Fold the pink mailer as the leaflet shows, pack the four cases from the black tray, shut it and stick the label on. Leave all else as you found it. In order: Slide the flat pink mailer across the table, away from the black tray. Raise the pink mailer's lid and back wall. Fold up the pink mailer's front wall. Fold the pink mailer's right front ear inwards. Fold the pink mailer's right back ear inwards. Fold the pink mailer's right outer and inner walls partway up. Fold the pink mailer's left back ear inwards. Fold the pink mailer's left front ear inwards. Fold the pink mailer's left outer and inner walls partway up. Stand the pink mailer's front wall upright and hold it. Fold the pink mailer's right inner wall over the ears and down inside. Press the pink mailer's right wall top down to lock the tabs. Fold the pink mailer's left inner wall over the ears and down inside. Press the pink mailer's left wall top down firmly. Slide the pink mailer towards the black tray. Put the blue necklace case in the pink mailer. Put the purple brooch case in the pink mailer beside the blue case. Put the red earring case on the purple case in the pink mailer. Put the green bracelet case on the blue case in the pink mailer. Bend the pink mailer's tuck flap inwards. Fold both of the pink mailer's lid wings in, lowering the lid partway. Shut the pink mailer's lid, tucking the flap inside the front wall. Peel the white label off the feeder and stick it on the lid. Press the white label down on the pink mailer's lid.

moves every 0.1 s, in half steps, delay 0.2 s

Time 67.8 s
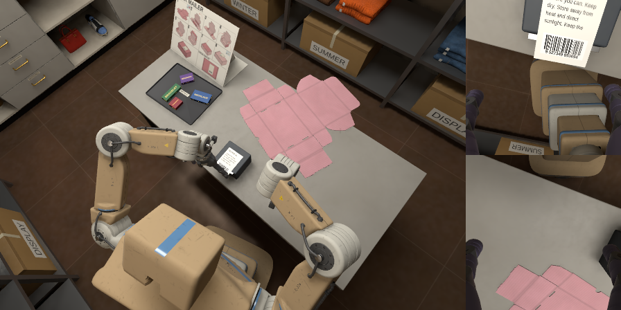C566 R517731314500600500410500544126t500426646i500574647e536654261 L453748346500600500590500456126t500575646i500426647e399665339

R499498498 L499498498
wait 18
R498492497 L498492497
R498480497e509500511 L498480497e503494505
R498466497e514492520 L499466498e502484508
R501454497e511482519 L499454498e504472507
R501446497e502474515 L499446498e504466502
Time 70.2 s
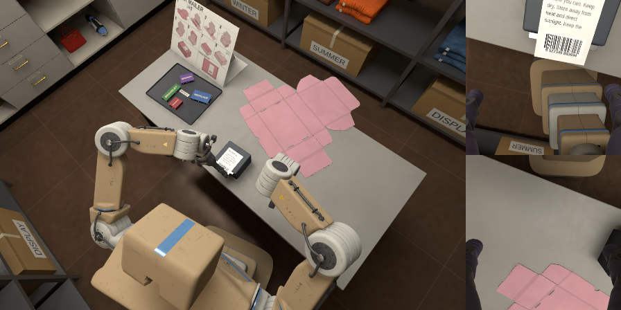C566 R517728314500600500410500544126t500426646i500574647e536654262 L452745346500600500590500455126t500575646i500426647e399664339

R498448497e497468511 L499446498e504464500
R498454497e497464506 L498454497e505466501
R499456498e496462505 L500456496e505468501
R499458498e495462503 L499458498e504468502
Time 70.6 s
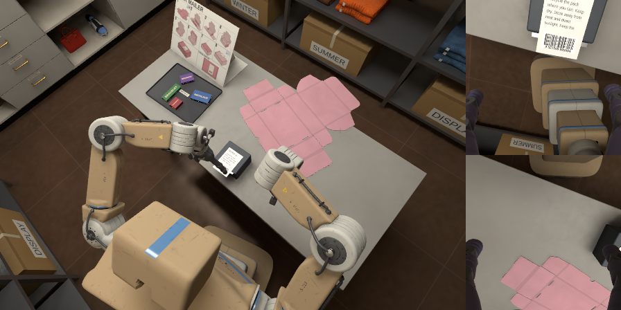C566 R517717314500600500410500544126t500426646i500574647e538648264 L452734346500600500590500456126t500575646i500426647e399657339

R498458497e495460503 L499458498e504468502
R498458497e495460503 L499456498e504468502
R499458498e495460503 L499456498e505468504
R499464498e499464505 L499464498e506472506
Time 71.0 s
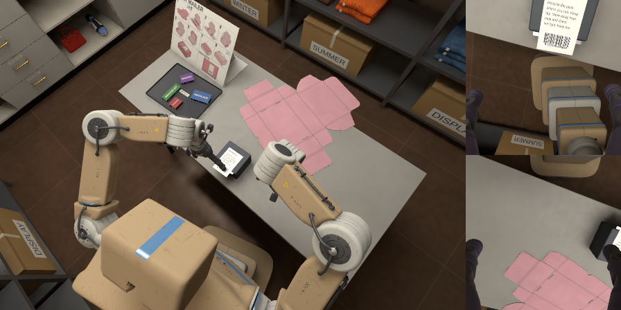C566 R517708314500600500410500544126t500426646i500574647e537639264 L453726346500600500590500455126t500575646i500426647e399650340

R499474498e503470505 L499474498e505480509
R499488498e503488505 Le504496507
L498496497
hold
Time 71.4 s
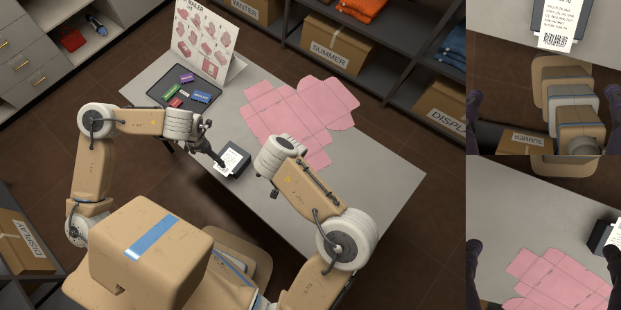C566 R517702314500600500410500544126t500426646i500574647e537631264 L453719347500600500590500455126t500575646i500426647e400643341

hold
hold
E501502
E505515
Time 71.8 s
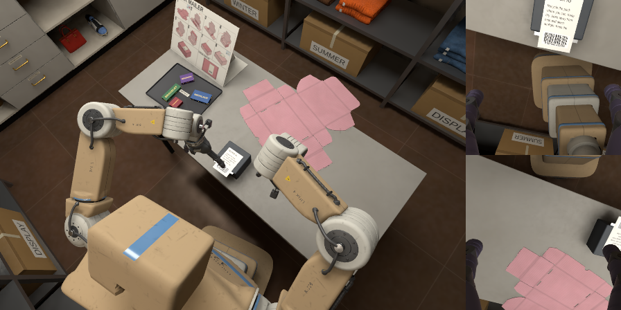C566 R517702314500600500410500544126t500426646i500574647e537631264 L452719346500600500590500455126t500575646i500426647e400643341

E511536
E515549
E514543
hold
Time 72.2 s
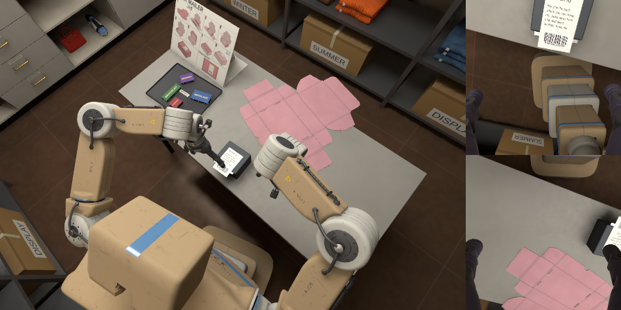C566 R517702314500600500410500544126t500426646i500574647e537631264 L453719346500600500590500456126t500575646i500426647e400643341

hold
hold
hold
hold
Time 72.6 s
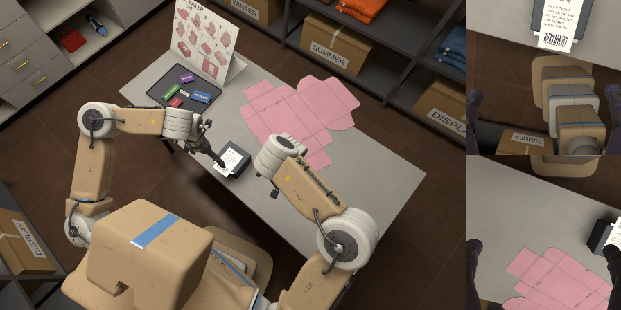C566 R517702314500600500410500544126t500426646i500574647e537631264 L453719346500600500590500455126t500575646i500426647e400643341

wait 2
B502500497
B509501489
B518503479
B526503469
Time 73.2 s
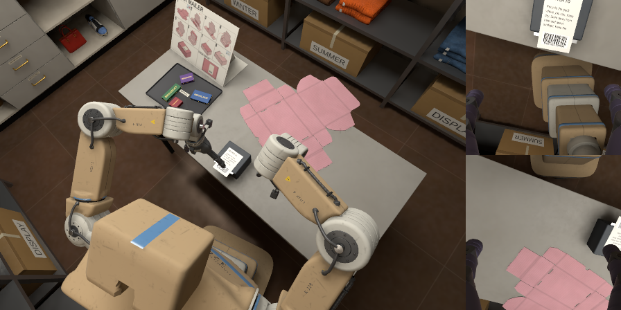C566 R517702314500600500411500545126t500426646i500574647e538631264 L453719347500600500589500455126t500575646i500426647e400643342

B531504461
B536504456
B537504454
B538504454
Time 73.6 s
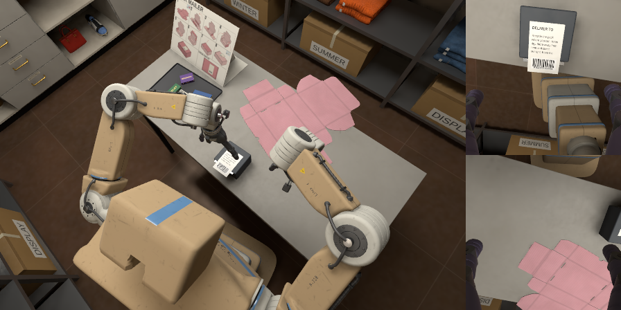C566 R528702318500600500416500554126t500426646i500574647e542631266 L468720357500600500584500446126t500575646i500426647e413644355

B535504457
B530503463
B523503472
B515502481
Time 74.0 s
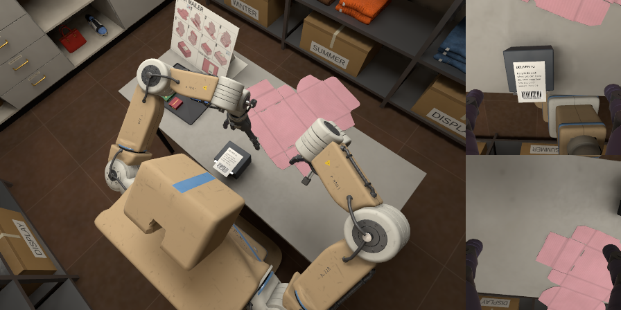C566 R543702321500600500423500564126t500426646i500574647e550631267 L488719367500600500576500435126t500575646i500426647e433643373

B507501492
hold
hold
hold
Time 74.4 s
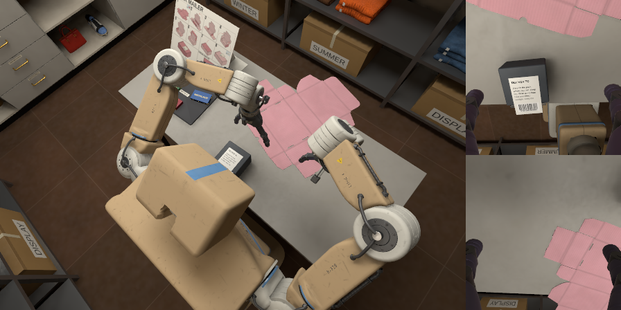C566 R548702321500600500426500568126t500426646i500574647e554631266 L495719370500600500573500432126t500575646i500426647e443643380

hold
hold
hold
hold
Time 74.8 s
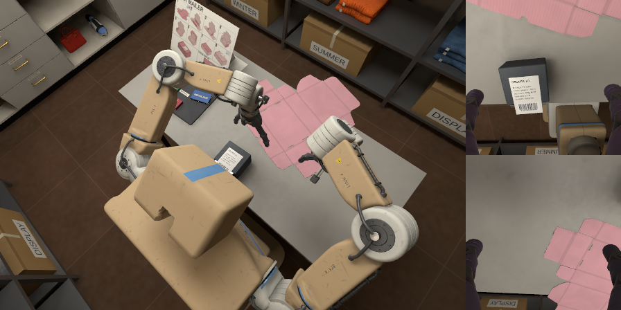C566 R548702321500600500426500568126t500426646i500574647e554631267 L495719370500600500573500432126t500575646i500426647e443643380

R519530518511498498500t500505500i500494500e519514497 L497516527503462492500t500495500i500506500e483500511
R541562539523496495500t500512500i500488500e546538494 L499536555505424485500t500488500i500512500e465498518
R547572549527494497500e555552495 L497542565502410482500t500488500i500512500e462500521
R549574550529494496500t500510499i500490499 L497542568500408479500t500490500i500511500e463514528
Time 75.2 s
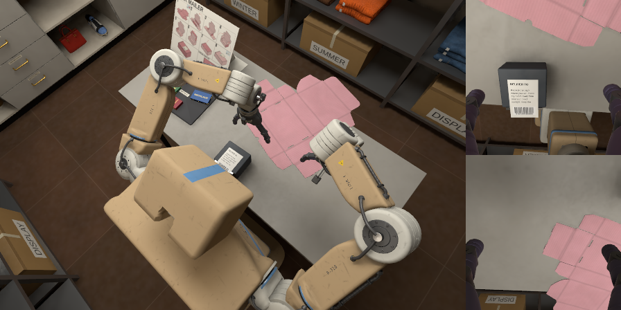C566 R551707324501600505426498567125t500428646i500570647e555632266 L495722373503600502585498447126t500572646i500429647e442643381

R549574548529496493500t500507500i500489500 L497542565498410477500t500493500i500511500e463534537
R547574549529496493500t500506500i500489500 L496542564497410476500t500495500i500511500e466546539
R540572553530496494500t500505500i500488500 L496542564494410476500t500495500i500511500e466550537
R533572560530496494500t500506500i500496500 L497542565491410473500t500494500i500504500e467558535
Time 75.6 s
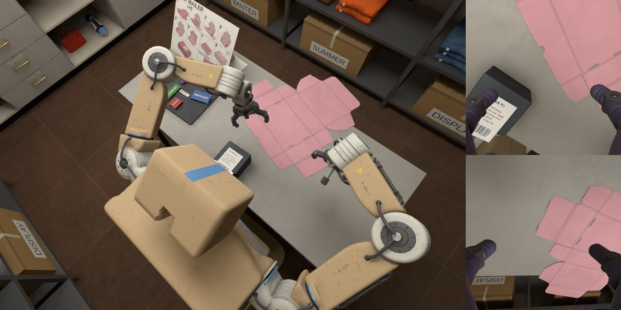C566 R562723335504597524423488562098t500441646i500556647e566643265 L496732388516599507598484512098t500558646i500444647e433646387

R518568567529496493500t500507500i500495500 L497544565487410471500t500493500i500504500
R506562575529496493500t500508500 L497542565484412471500t500492500i500503500
R498562578529494493500t500503501i500488500 L497540565483416469500t500497500i500512499
R496564579530494491500t500500499i500498500 L497542565480416467500i500502500
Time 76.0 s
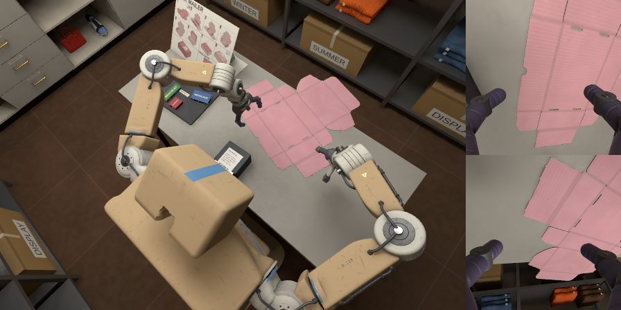C566 R568738350507590542420480557083t500449646i500548647e571656267 L496742403528595514564471571083t500551646i500451647e425658394

R498564581530496491500t500501500 L497544565476416465500t500499500
R498562581529496493500t500505500i500494500 L499542564473416465500t500498500i500502500
R498562578529496493500t500502500i500503500e476578539 L499540564470420465500i500498500
R498558572527498491500t500501500 L499542564469422463500
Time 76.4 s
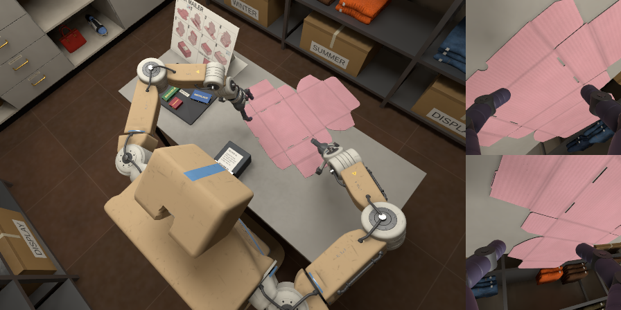C566 R567752368509580559417473549076t500452646i500544647e571670275 L495751418539590520502478597077t500548646i500455647e417671399

R499534544519498494500 L499542564468424462500
R498510513 L499538558468430462500e489550499
L500520533480458475500
L501504507493486490500
